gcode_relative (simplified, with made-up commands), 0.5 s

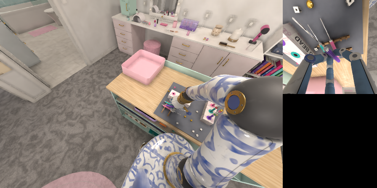R 399 171 79, 16 17 -97, -60 80 4, 6, tips 0 -6 145, 17 9 146, -7 4 146. Base. Camera -1 190 715, 47 31 -83, 55 -83 0

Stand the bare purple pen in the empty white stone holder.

G91 G1 X38.5 Y-20.8 Z27.0 A-20.5 B-8.2 C8.1 S0.0
M100 (thumb) 0.0 1.0 -0.5
M100 (index) -1.9 -0.9 -1.9
M100 (middle) 1.0 -0.5 -1.0
